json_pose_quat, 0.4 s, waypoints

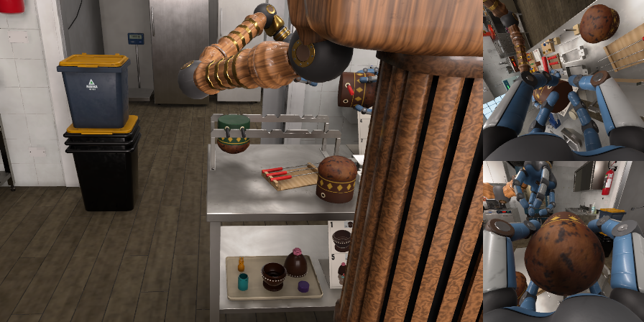R 744 -106 333, 21 98 0, 70 -15 -70, 125, tips 0 -71 179, 73 2 179, 0 73 179, -71 2 179. L 681 79 396, -20 -69 -70, -48 69 -54, 34, tips 0 27 179, 26 0 178, 1 -26 179, -27 1 178. Base. Camera -732 461 697, 91 -8 -41, -7 -100 3
{"right": {"position": [0.744, -0.106, 0.333], "rotation": [0.619, -0.678, -0.204, -0.340], "gripper": 0.125, "thumb": [0.000, -0.071, 0.179], "index": [0.073, 0.002, 0.179], "middle": [0.000, 0.073, 0.179], "ring": [-0.071, 0.002, 0.179]}, "left": {"position": [0.681, 0.079, 0.396], "rotation": [0.186, 0.197, -0.900, 0.343], "gripper": 0.034, "thumb": [0.000, 0.027, 0.179], "index": [0.026, 0.000, 0.178], "middle": [0.001, -0.026, 0.179], "ring": [-0.027, 0.001, 0.178]}, "base": [0.000, 0.000, 0.000]}

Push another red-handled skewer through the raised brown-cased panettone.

{"right": {"position": [0.743, -0.106, 0.334], "rotation": [0.620, -0.677, -0.203, -0.340], "gripper": 0.109, "thumb": [-0.001, -0.067, 0.178], "index": [0.065, 0.003, 0.179], "middle": [-0.001, 0.059, 0.178], "ring": [-0.058, 0.004, 0.178]}, "left": {"position": [0.676, 0.113, 0.352], "rotation": [0.136, 0.090, -0.953, 0.254], "index": [0.027, 0.000, 0.178], "middle": [0.001, -0.027, 0.179]}}
